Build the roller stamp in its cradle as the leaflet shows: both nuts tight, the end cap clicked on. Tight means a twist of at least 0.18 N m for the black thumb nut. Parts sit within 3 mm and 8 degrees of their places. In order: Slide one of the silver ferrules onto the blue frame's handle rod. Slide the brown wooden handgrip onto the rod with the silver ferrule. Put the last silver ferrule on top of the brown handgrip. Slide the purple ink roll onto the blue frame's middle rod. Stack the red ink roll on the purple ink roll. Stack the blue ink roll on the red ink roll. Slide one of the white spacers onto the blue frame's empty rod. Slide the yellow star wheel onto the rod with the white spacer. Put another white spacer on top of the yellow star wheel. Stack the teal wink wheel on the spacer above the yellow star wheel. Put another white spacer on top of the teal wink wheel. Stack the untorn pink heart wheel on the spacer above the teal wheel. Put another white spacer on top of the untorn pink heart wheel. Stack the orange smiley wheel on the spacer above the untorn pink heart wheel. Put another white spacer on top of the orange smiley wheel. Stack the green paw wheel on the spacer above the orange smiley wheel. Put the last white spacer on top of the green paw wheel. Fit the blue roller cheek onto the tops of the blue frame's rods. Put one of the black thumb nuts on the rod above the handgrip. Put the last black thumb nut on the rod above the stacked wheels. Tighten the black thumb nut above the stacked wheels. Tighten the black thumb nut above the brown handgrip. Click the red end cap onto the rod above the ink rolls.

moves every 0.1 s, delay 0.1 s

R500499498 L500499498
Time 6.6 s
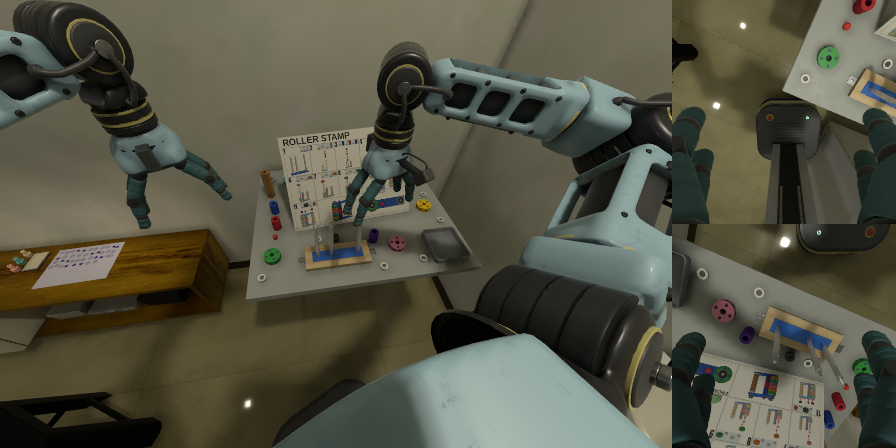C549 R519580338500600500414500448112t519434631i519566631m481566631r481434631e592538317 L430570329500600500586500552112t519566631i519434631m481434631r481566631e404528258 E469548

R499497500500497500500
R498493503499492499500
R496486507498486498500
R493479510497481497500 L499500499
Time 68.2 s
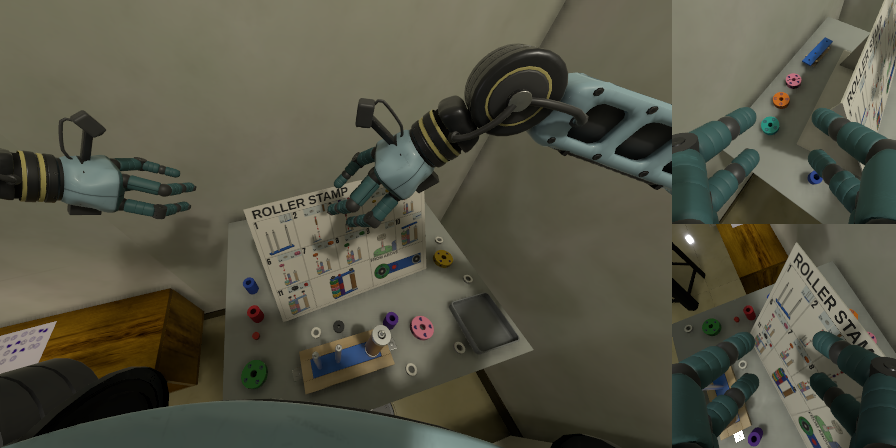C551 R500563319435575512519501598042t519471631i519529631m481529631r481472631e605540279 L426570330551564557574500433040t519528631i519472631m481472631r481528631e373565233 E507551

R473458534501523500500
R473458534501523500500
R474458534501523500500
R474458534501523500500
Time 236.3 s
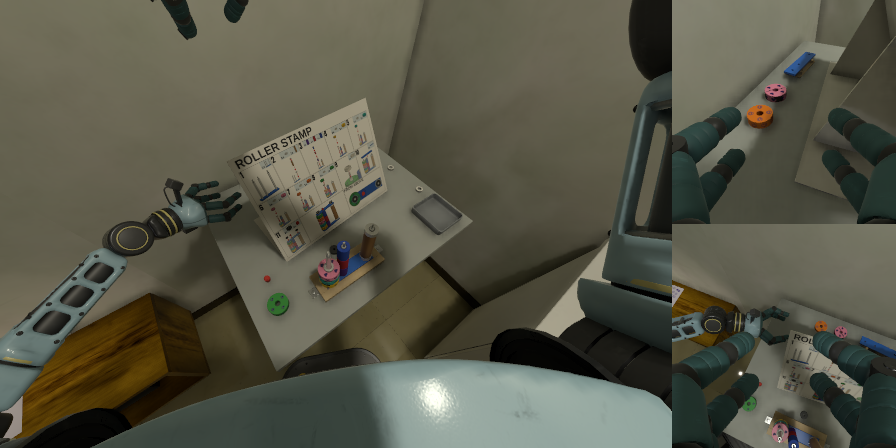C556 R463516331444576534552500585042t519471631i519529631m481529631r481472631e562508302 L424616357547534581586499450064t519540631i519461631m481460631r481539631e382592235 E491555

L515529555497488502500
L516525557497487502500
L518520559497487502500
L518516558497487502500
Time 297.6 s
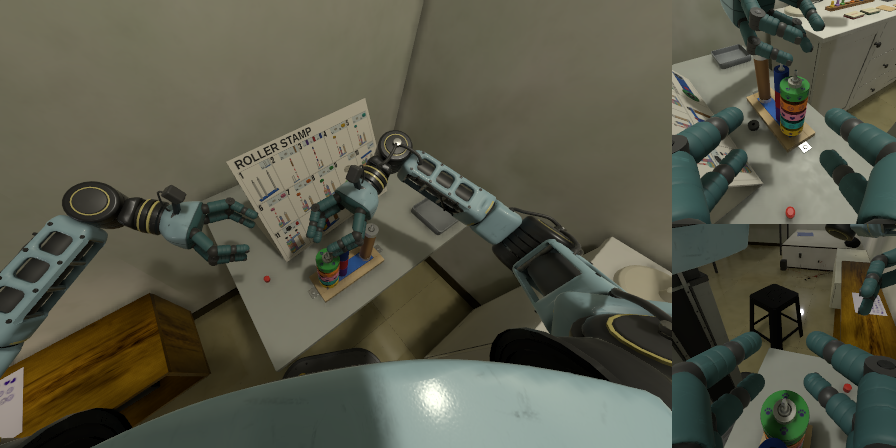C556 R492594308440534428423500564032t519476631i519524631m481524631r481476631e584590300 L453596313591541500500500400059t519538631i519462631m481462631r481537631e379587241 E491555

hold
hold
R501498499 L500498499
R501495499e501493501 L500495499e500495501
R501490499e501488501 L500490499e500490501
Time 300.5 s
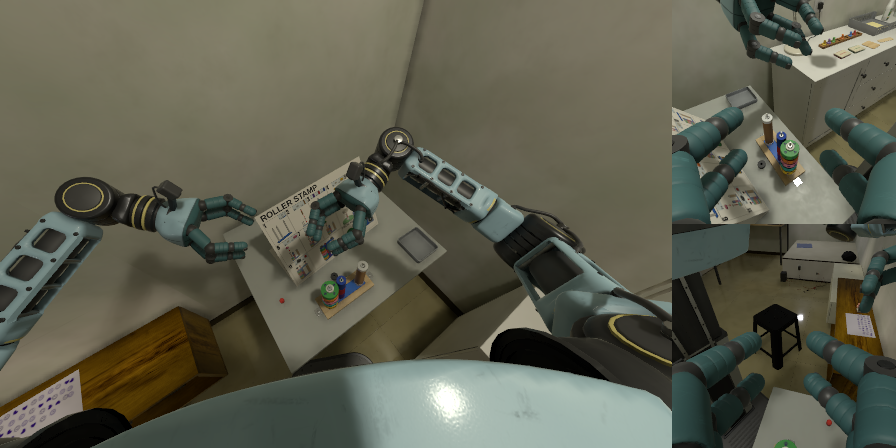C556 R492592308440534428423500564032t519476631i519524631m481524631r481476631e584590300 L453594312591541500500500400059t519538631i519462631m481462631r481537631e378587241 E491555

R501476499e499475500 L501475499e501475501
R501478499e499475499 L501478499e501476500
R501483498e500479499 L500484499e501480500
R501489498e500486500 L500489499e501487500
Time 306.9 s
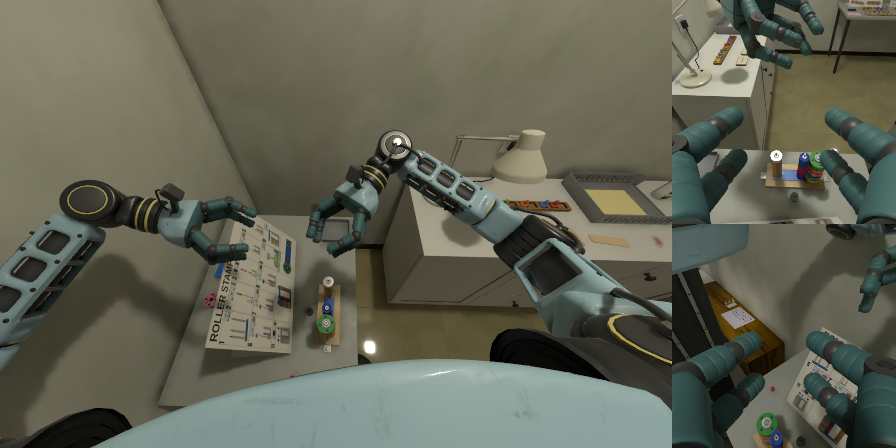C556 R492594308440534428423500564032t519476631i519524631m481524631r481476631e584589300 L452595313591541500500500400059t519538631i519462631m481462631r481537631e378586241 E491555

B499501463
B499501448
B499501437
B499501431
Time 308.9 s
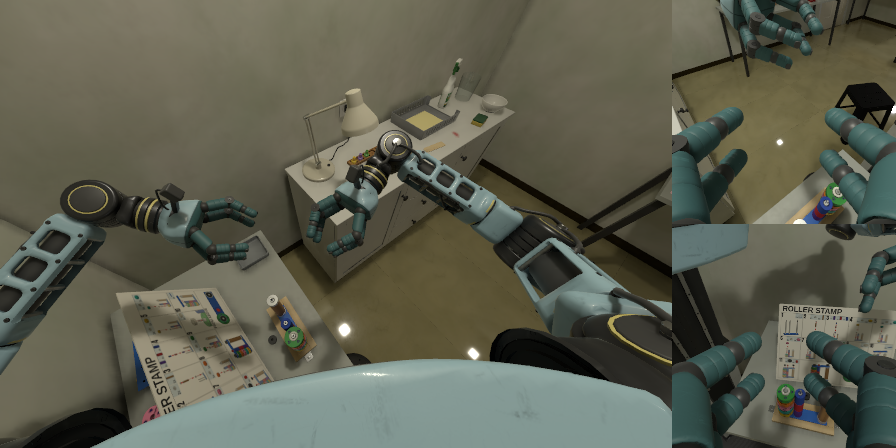C556 R492594308440534428423500564032t519476631i519524631m481524631r481476631e585589302 L453595313591540500500500400059t519538631i519462631m481462631r481537631e380586240 E491555

hold
hold
hold
hold
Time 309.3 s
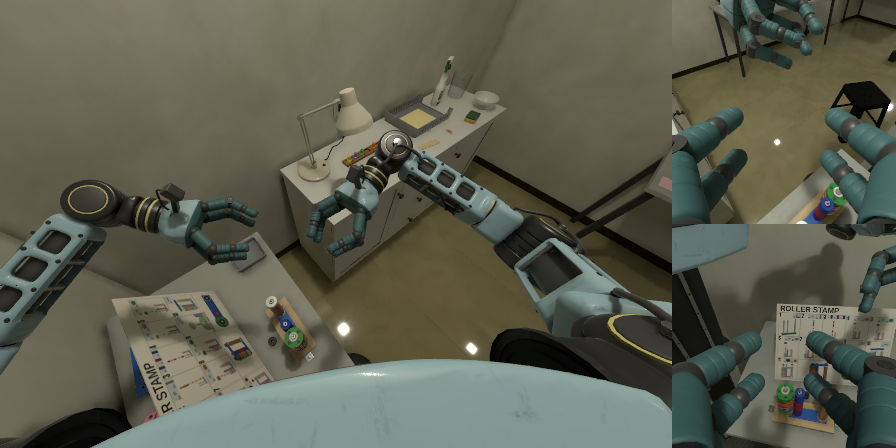C556 R492594308440534428423500564032t519476631i519524631m481524631r481476631e584589300 L453595313591541500500500400059t519538631i519462631m481462631r481537631e378586241 E491555

hold
E501500
E513500
E540502
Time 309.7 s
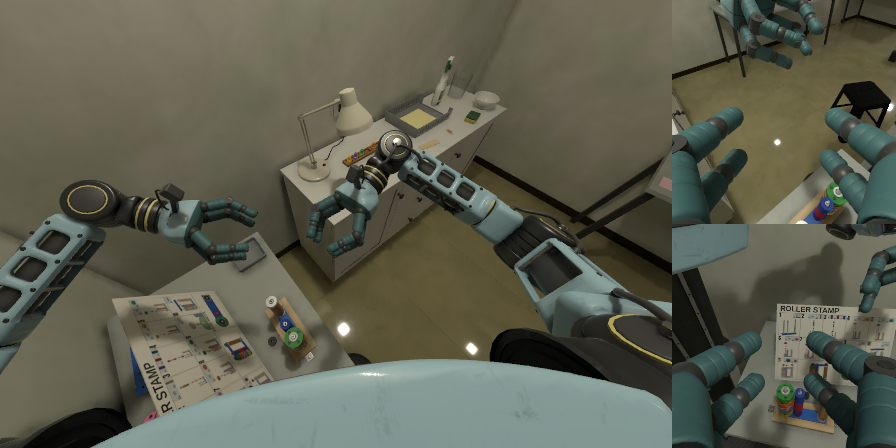C556 R492594308440534428423500564032t519476631i519524631m481524631r481476631e585589300 L453595313591541500500500400059t519538631i519462631m481462631r481537631e379586241 E491555

E574504
E605506
E625507
E630507
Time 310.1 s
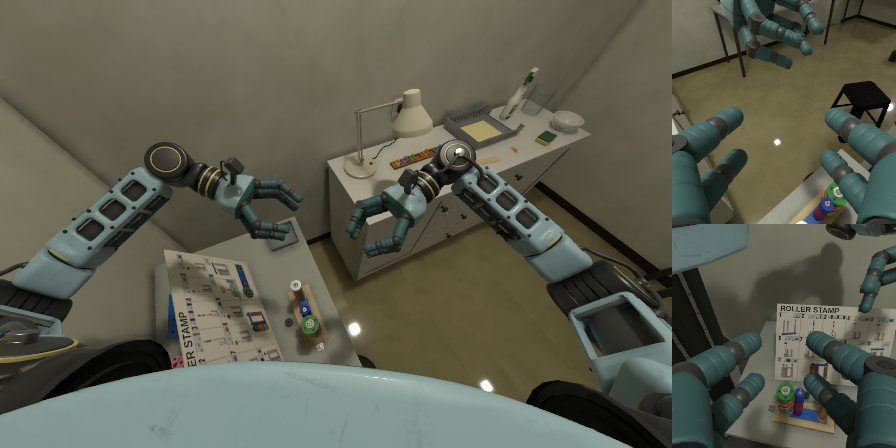C557 R514594306421534450447500585032t519476631i519524631m481524631r481476631e599589270 L478595323587541472469500405059t519538631i519462631m481462631r481537631e385586277 E509556

E618506
E591505
E555503
hold
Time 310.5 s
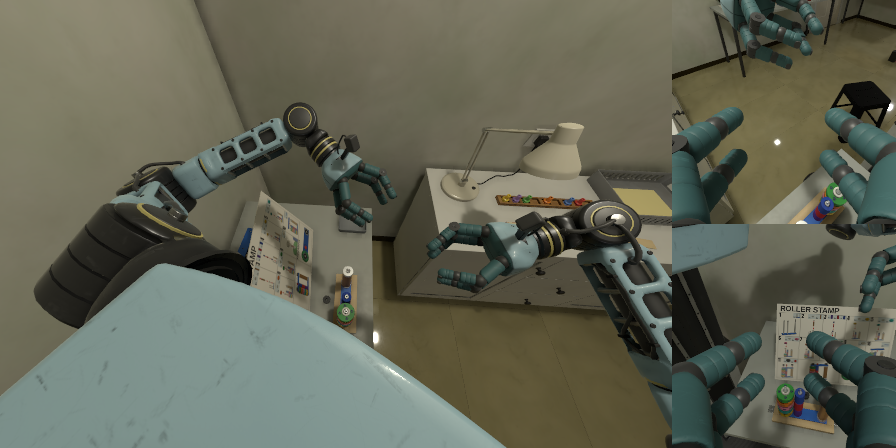C558 R544594290406534492491500600032t519476631i519524631m481524631r481476631e603589220 L520595322564541435429500429059t519538631i519462631m481462631r481537631e416586324 E536558

hold
hold
hold
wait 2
L490502509501502501500t500495500i500505500m500505500r500495500
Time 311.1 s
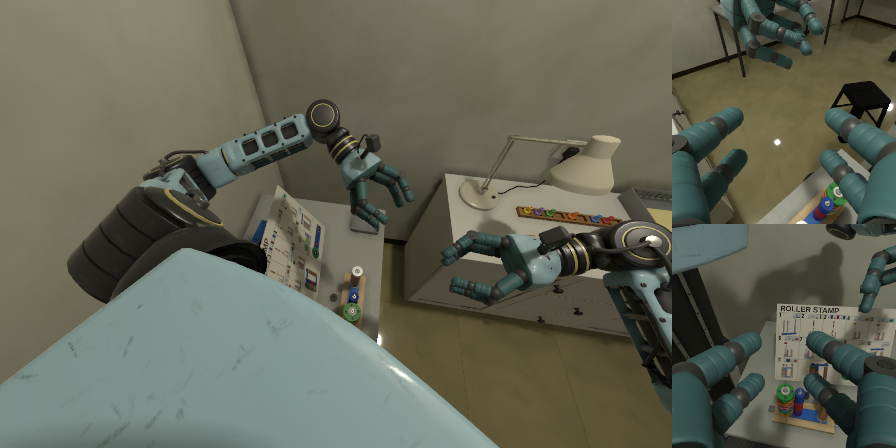C558 R547593287406534497497500600032t519476631i519524631m481524631r481476631e602589214 L524595320561541432425500434059t519538631i519462631m481462631r481537631e422586328 E539558

L480506521502505502500
L468509534504508503500t500495500m500505500
L461512542504510503500t500497500i500505499m500506500r500494500
L456513546505510504500t500490498i500516497m500516497r500484497
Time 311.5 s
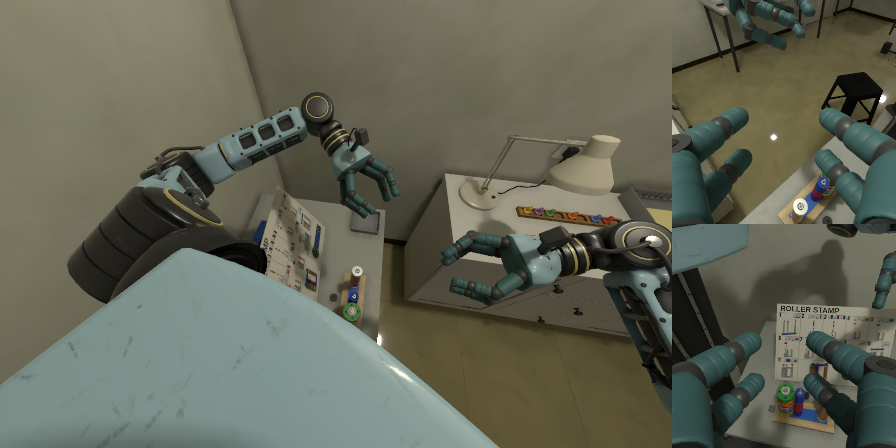C558 R547593288406534497497500600032t519476631i519524631m481524631r481476631e602589214 L517597329556544429421500438050t519533631i519466631m481467631r481533631e421584329 E539558

L454515546506510504500t500499500i500501500m500501500r500499500
L452515545507510505500t500502500
L452516543507509505500
L451516542508509505500m500496501r500504501e506487510
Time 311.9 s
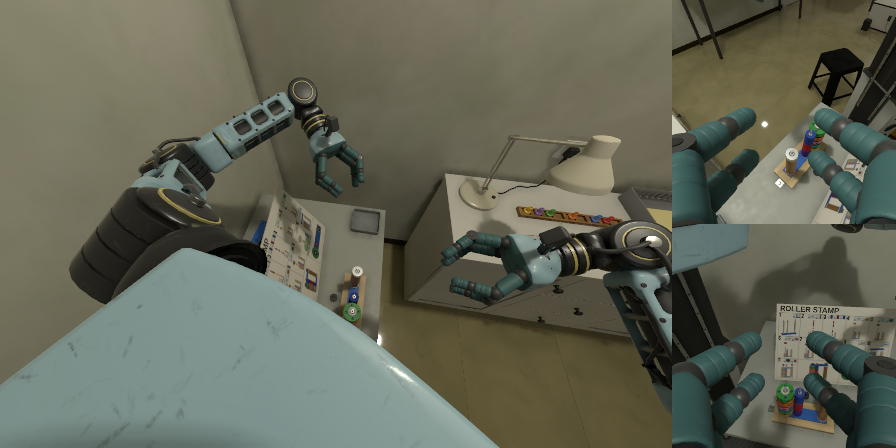C558 R547593287406534497497500600032t519476631i519524631m481524631r481476631e602589213 L501603345546550427415500447044t519531631i519470631m481471631r481529630e422581331 E539558

L450517541508509505500e505481512
L449518540509509505500e504478512
L448519539510508505500e505480511
L447519537511508505500e505482508
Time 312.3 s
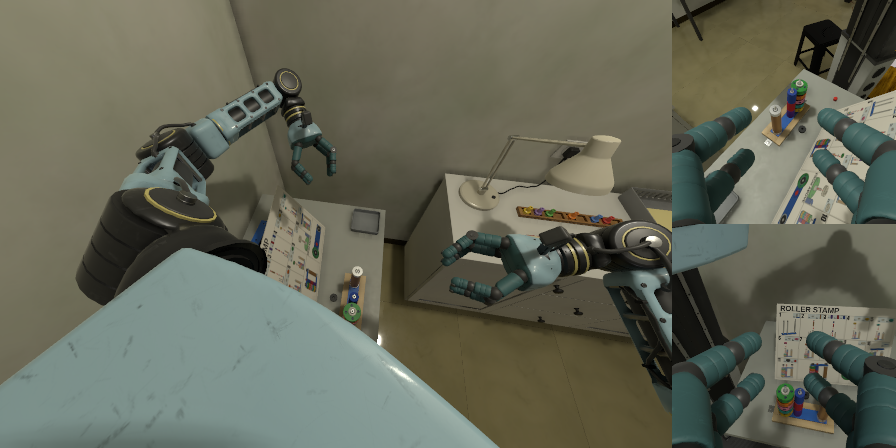C558 R547593287406534497497500600032t519476631i519524631m481524631r481476631e602589213 L484609360536559427410500456048t519532631i519468631m481468631r481532631e423576334 E539558

L446519535512508506500e507482510
L444519532513508506500e505483508
L443520530514509506500e504487505
L443521528516510506500e502491503
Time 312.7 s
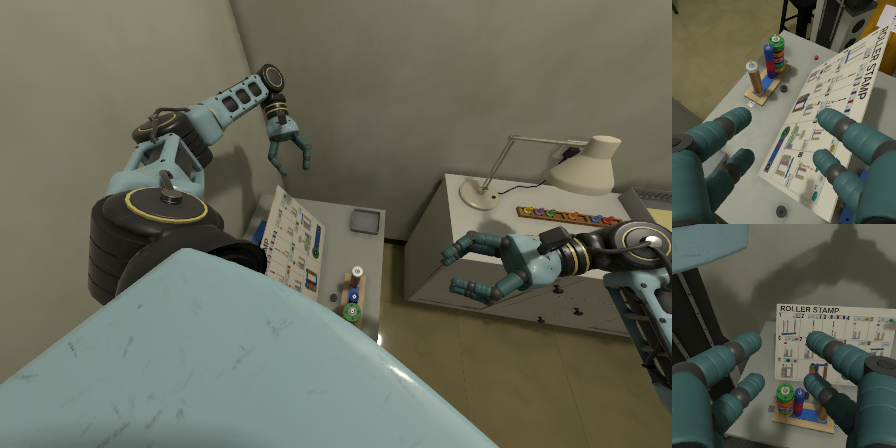C558 R547594287406534497497500600032t519476631i519524631m481524631r481476631e602589213 L465616372526569433407501464048t519532631i519468631m481468631r481532631e425570337 E539558

L443523526517511506500
L443525523518513506500
L444528519519514506500
L447533515520514505500
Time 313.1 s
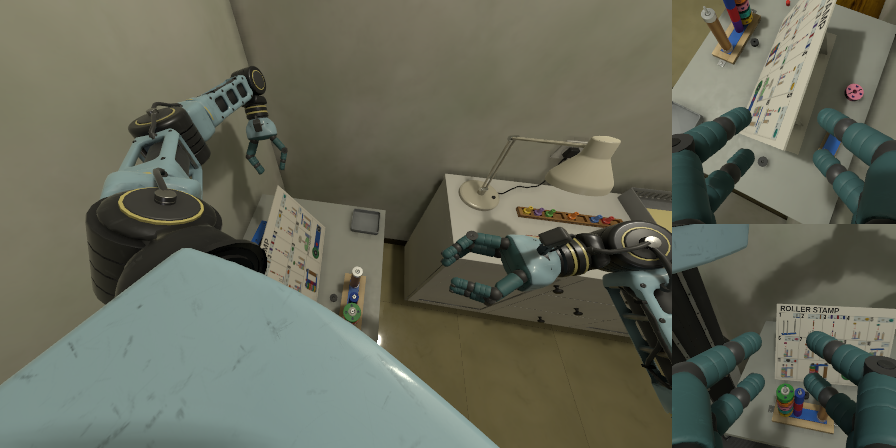C558 R547594287406534497497500600032t519476631i519524631m481524631r481476631e602589213 L446625382514582445403501477048t519532631i519468631m481468631r481532631e425568338 E539558

L451538511520515504500
L457546505519515503500
L463552500518514502500
L470555495516512501500
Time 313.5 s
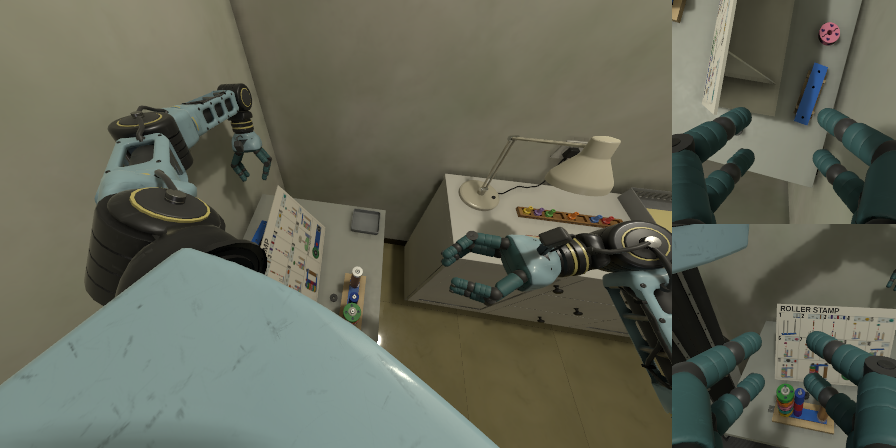C558 R547594287406534497497500600032t519476631i519524631m481524631r481476631e602589213 L429640386503593462400501494048t519532631i519468631m481468631r481532631e418567334 E539558

L476556491515511501500
L482556488513510500500
L485556485512509500500
L487554482510508499500
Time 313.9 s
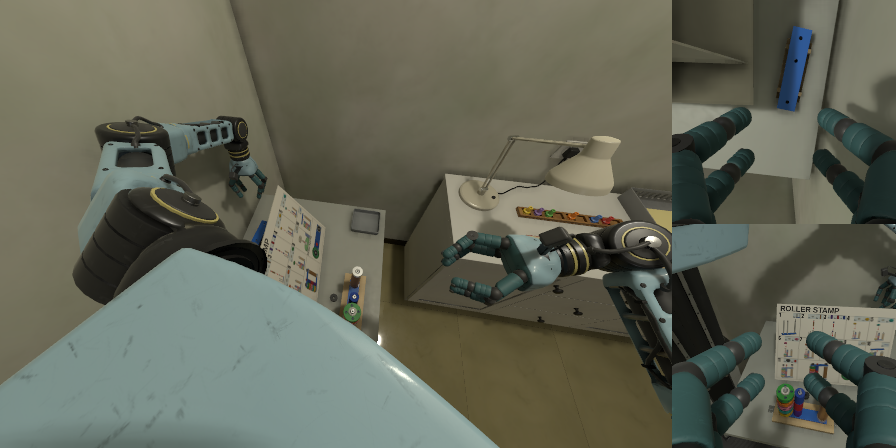C558 R547594287406534497497500600032t519476631i519524631m481524631r481476631e602589213 L421660384499597477400500507048t519532631i519468631m481468631r481532631e413569330 E539558

L488552480510507499500
L491549478509507499500
L492546475508506499500e497509494
L494545472508506499500
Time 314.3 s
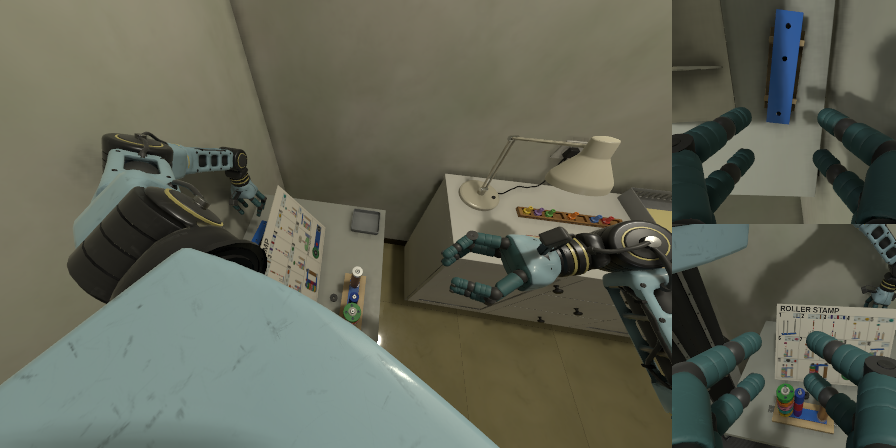C558 R547594287406534497497500600032t519476631i519524631m481524631r481476631e602589213 L417678378498599488401500515048t519532631i519468631m481468631r481532631e411572327 E539558

L494544469508506499500
L496539468508506499500
L496532471507505499500
L498519480
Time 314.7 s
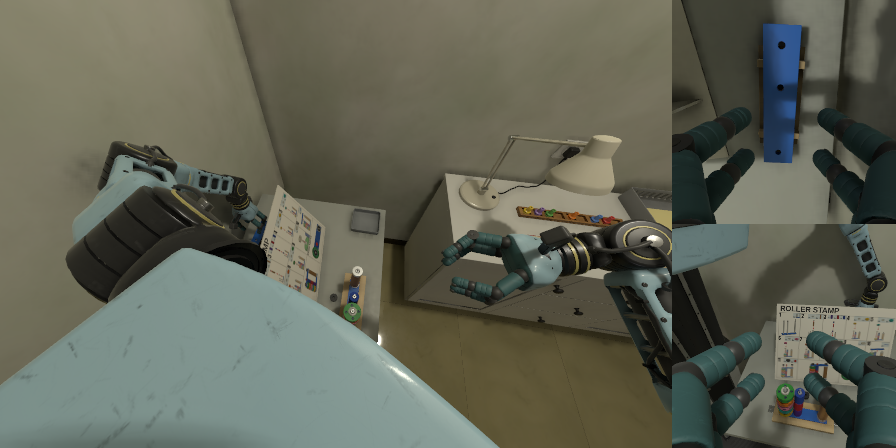C558 R547593287406534497497500600032t519476631i519524631m481524631r481476631e603589213 L415692369499600497403500522048t519532631i519468631m481468631r481532631e410576325 E539558

L499509489502502499500
hold
hold
hold
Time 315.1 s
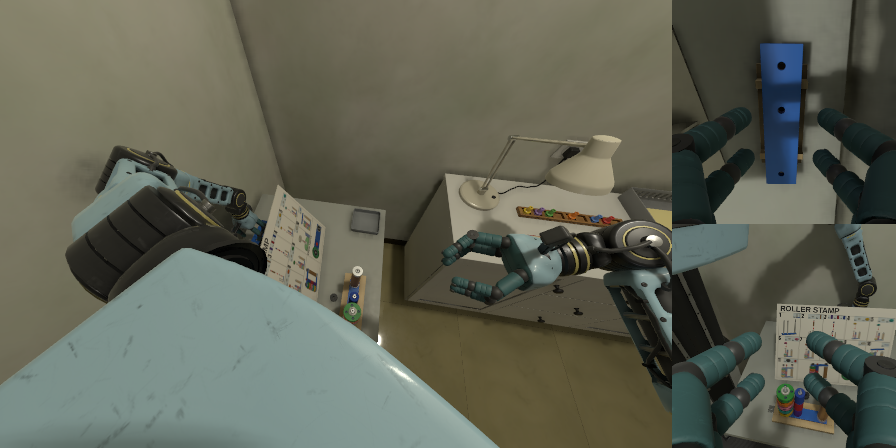C558 R547593288406534497497500600032t519476631i519524631m481524631r481476631e603589214 L415696365500600500403500525048t519532631i519468631m481468631r481532631e409577324 E539558

hold
hold
L501498499
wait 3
L501510499
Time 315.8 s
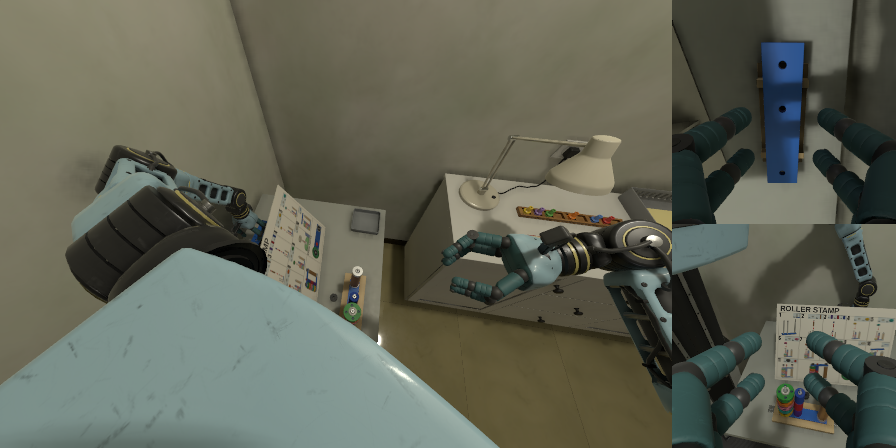C558 R547593288406534497497500600032t519476631i519524631m481524631r481476631e603589214 L415696365500600500403500525048t519532631i519468631m481468631r481532631e409577324 E539558

L502521500
L502528499
L502526500
L501518499
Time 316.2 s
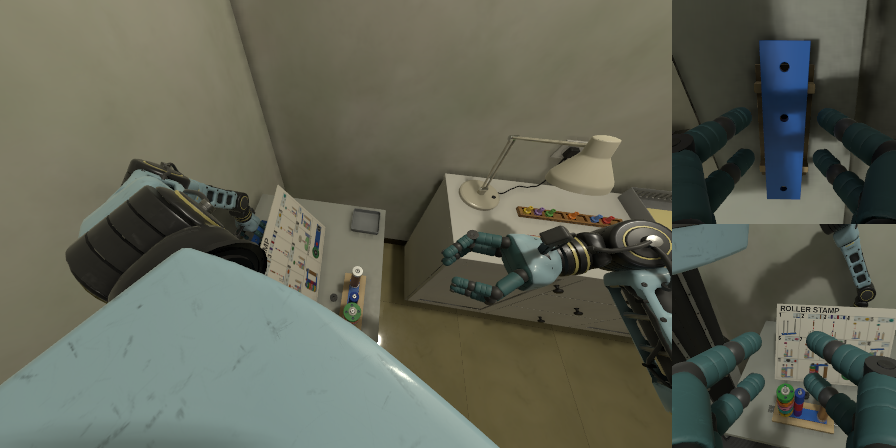C558 R547593288406534497497500600032t519476631i519524631m481524631r481476631e603589214 L416703366501600499403501525048t519532631i519468631m481468631r481532631e413583323 E539558

hold
L499502498501500501500
Lt500494500i500506500m500506500r500494500
Lt500498500i500504499m500504499r500496499
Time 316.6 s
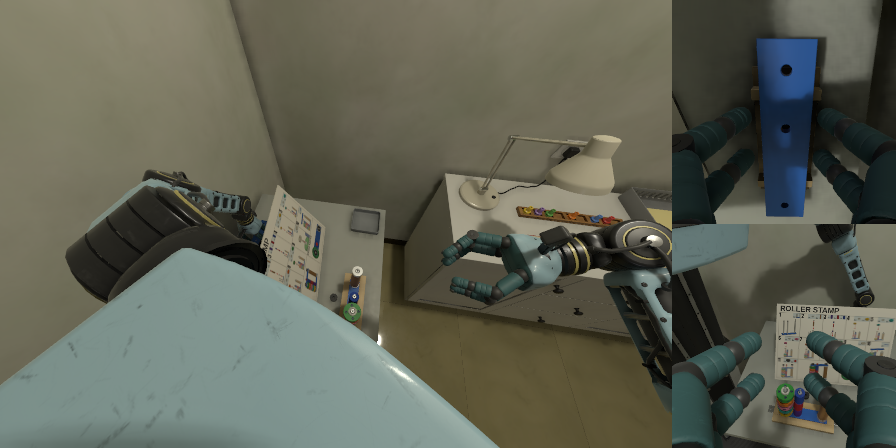C558 R547593288406534497497500600032t519476631i519524631m481524631r481476631e602589214 L416706365500600500403500525048t519532631i519468631m481468631r481532631e416588322 E539558

L500499499t500488497i500519495m500519495r500481495
Lt500496500i500505500m500505500r500495500
Lt500496501i500503501m500503501r500497501
Lt500494499i500510498m500512497r500488497
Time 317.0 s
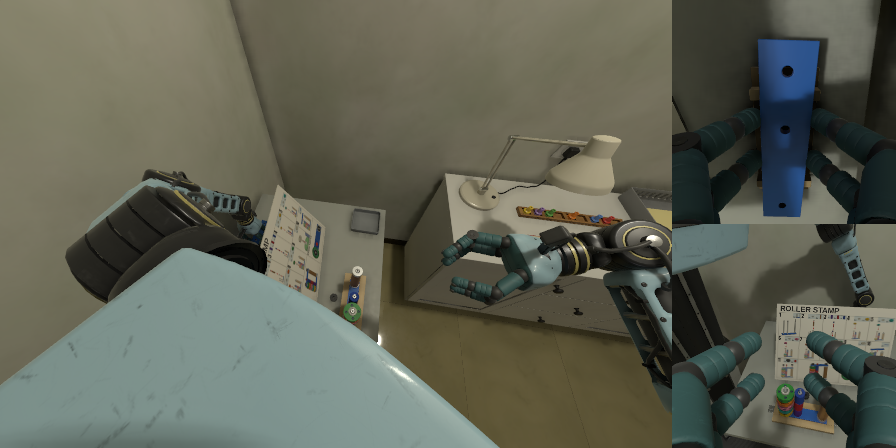C558 R547593288406534497497500600032t519476631i519524631m481524631r481476631e603589214 L416706365500600500403500525033t519526630i519476630m481475630r481525630e416588322 E539558

Lt500482494i500528488m500529488r500471488
Lt500473487i500541476m500541476r500459476
L500498499t500474488i500540477
L500491499t500475489m500540477r500460477
L500483499
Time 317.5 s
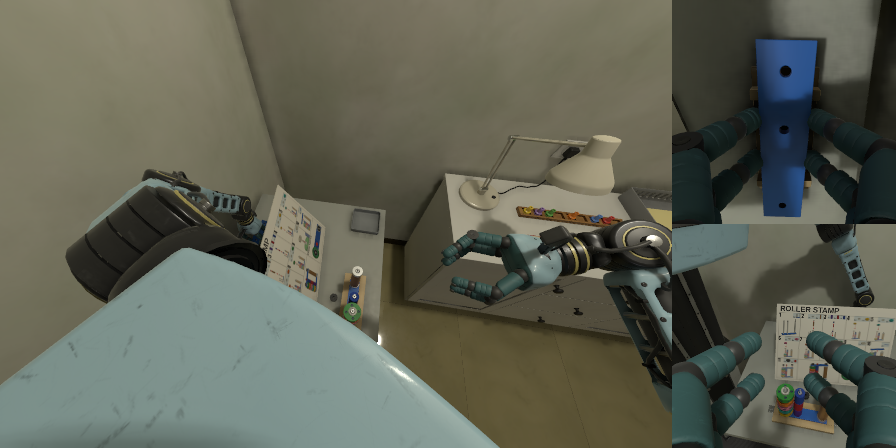C558 R547593288406534497497500600032t519476631i519524631m481524631r481476631e603589214 L416706366500600500403500525029t519523629i519478630m481477630r481522630e416588322 E539558

L500479499
L500479498
L501485498
hold
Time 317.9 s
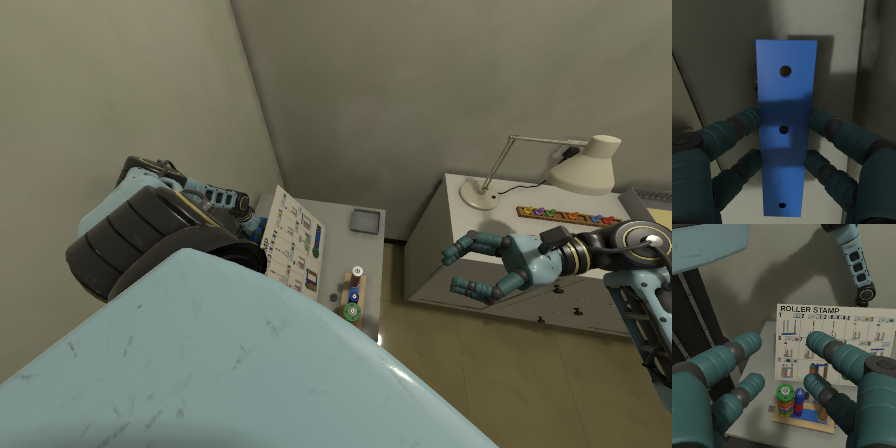C558 R547593288406534497497500600032t519476631i519524631m481524631r481476631e603589214 L416700365500600500403500525029t519523629i519478630m481477630r481522630e412582323 E539558

L501497499
hold
hold
L504491511
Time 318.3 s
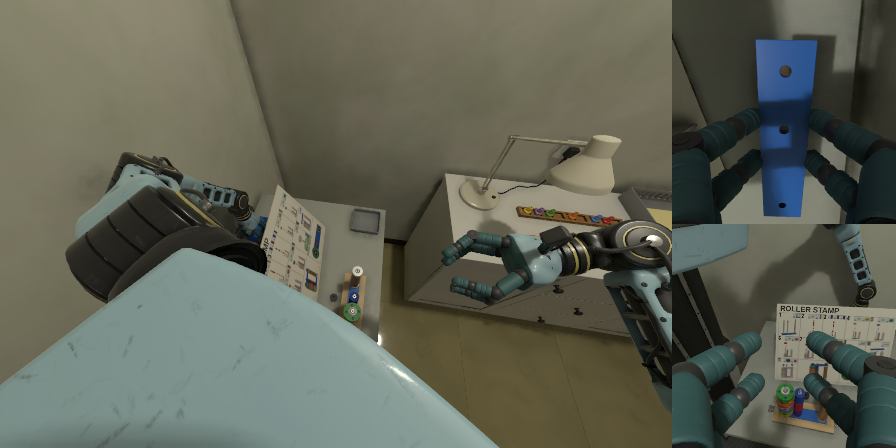C558 R547593288406534497497500600032t519476631i519524631m481524631r481476631e603589214 L416699365500600500403500525029t519523629i519478630m481477630r481522630e411580323 E539558

L508482525
L514472541
L518467549500499500500
L522463553
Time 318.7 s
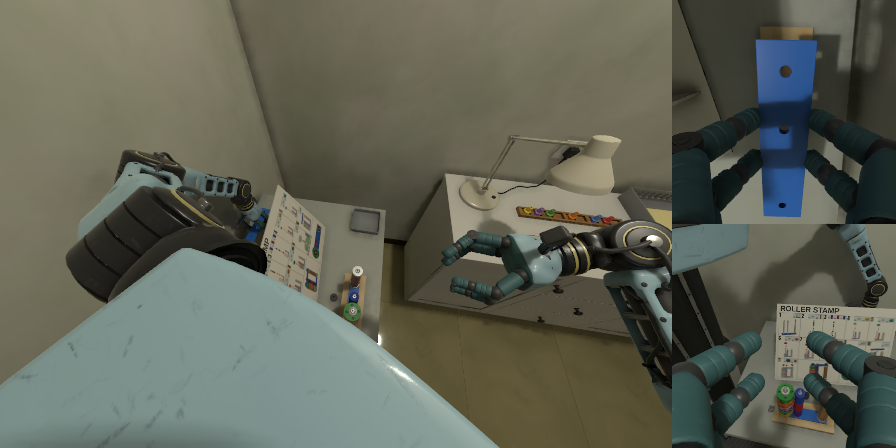C558 R547593288406534497497500600032t519476631i519524631m481524631r481476631e603589214 L419693375500600500403500525029t519523629i519478630m481477630r481522630e412579325 E539558

L523461552
L526459551
L528458549
L532457546501501500500
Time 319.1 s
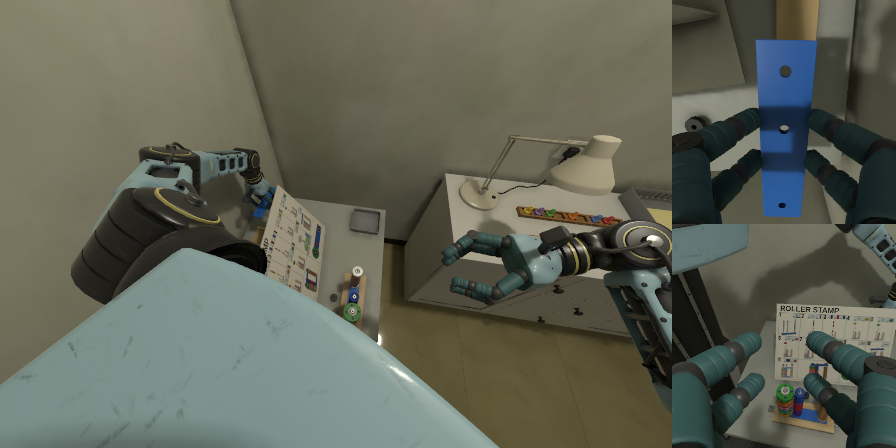C558 R547593287406534497497500600032t519476631i519524631m481524631r481476631e603589213 L427680393500600499403500524029t519523629i519478630m481477630r481522630e420580330 E539558

L535456541
L541455534501502501500
L546454526e528484517
L551455514501502500500
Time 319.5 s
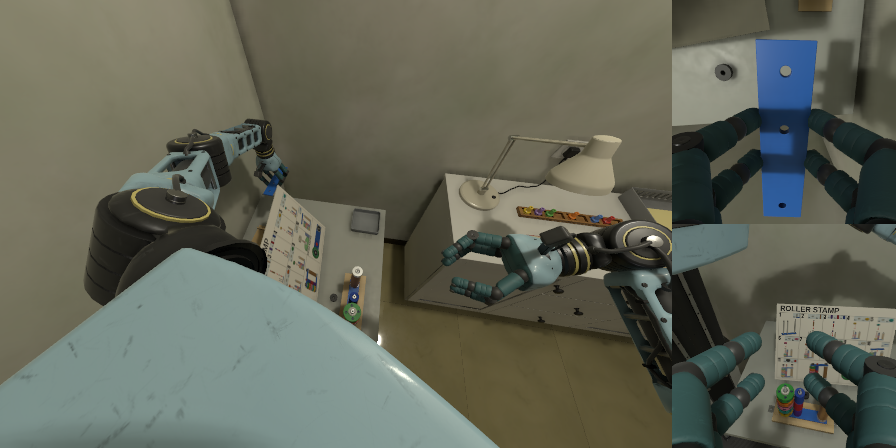C558 R547593287406534497497500600032t519476631i519524631m481524631r481476631e602589213 L440665407500600500403500525029t519523629i519478630m481477630r481522630e432579336 E539558

L554457501500503500500
L556462488500503500500
L557467477500503500500
L556474467500503500500
